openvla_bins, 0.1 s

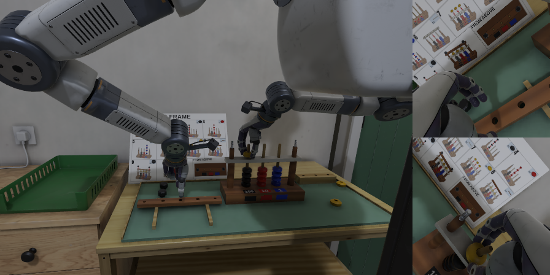R 145 52 768, -1 97 25, -46 -22 86, 27, tips 15 25 124, 24 67 126, 6 66 125, -10 43 56, -22 42 51. L -81 162 713, -2 97 25, 13 25 -96, 46, tips 15 -16 124, 23 -77 125, 6 -77 125, -10 -41 66, -21 -39 60. Base. Camera 411, 2 -97 -25

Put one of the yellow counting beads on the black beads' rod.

128 129 129 128 128 128 77 128 125 128 128 130 128 128 130 128 128 128 128 128 128 128 128 128 128 128 128 128 123 128 128 128 128 128 128 128 128 128 128 128 128 128 128 128 128 128 128
